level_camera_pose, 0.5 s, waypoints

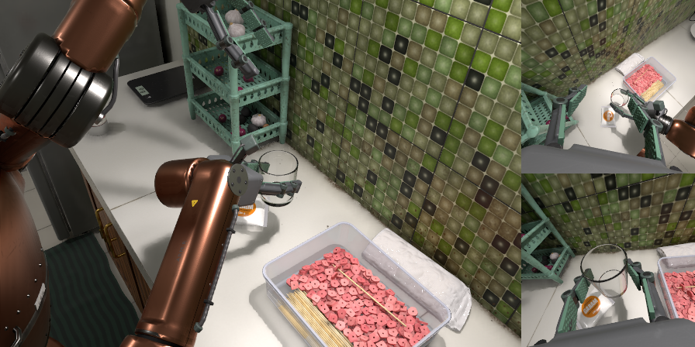R 36 608 692, 57 51 64, 75 0 -66, 74. L -6 366 756, 58 81 -6, -27 12 -96, 92. Camera 762, 0 65 76, 100 0 0
R509652423557551564575500434074 L499591439558581494473512404092

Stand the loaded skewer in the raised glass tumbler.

R509650385560551562572500431060 L519610415548586484453509412066
